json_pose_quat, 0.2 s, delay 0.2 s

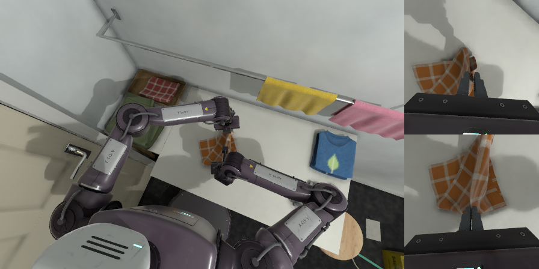R 367 -115 89, 35 9 -93, 24 -97 0, 2. L 535 -116 132, 10 -16 -98, 22 -96 18, 10. Base. Camera 215 -129 988, 29 16 -94, 23 -97 -9
{"right": {"position": [0.367, -0.115, 0.089], "rotation": [0.023, -0.976, -0.117, -0.180], "gripper": 0.002}, "left": {"position": [0.535, -0.116, 0.132], "rotation": [0.087, 0.989, 0.116, 0.040], "gripper": 0.010}, "base": [0.000, 0.000, 0.000]}

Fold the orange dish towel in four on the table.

{"right": {"position": [0.366, -0.108, 0.078], "gripper": 0.000}, "left": {"position": [0.536, -0.090, 0.109], "rotation": [0.064, 0.991, 0.115, 0.032], "gripper": 0.001}}
